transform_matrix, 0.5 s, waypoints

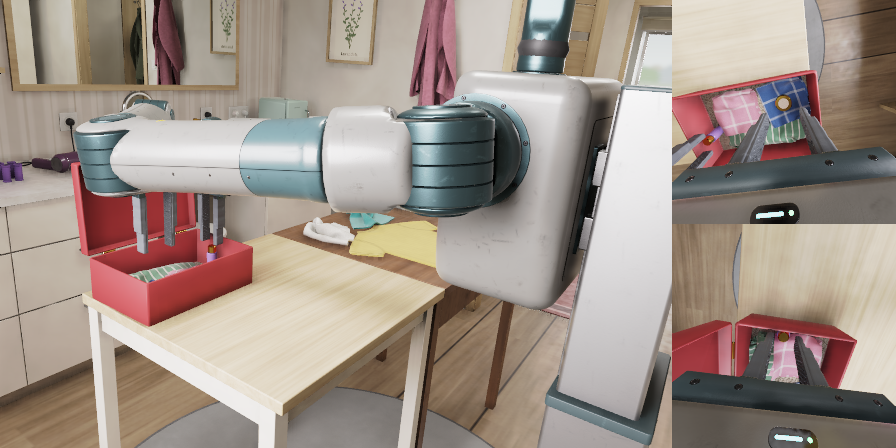R 795 -61 95, 0 0 -100, -100 -3 0, 36. L 735 140 145, 0 0 -100, 1 100 0, 54. Base. Camera -161 769 534, 55 -78 -30, -80 -59 7
right matrix: 0.034 -0.999 -0.003 0.795 -0.999 -0.034 -0.005 -0.061 0.004 0.003 -1.000 0.095; gripper: 0.036
left matrix: -1.000 0.010 0.003 0.735 0.010 1.000 0.002 0.140 -0.003 0.002 -1.000 0.145; gripper: 0.054
base: 0.000 0.000 0.000

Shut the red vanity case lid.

right matrix: 0.024 -1.000 0.008 0.751 -1.000 -0.024 -0.001 -0.120 0.001 -0.008 -1.000 0.163
left matrix: -1.000 0.011 0.001 0.734 0.011 1.000 0.000 0.140 -0.001 0.000 -1.000 0.145
base: 0.000 -0.001 -0.001
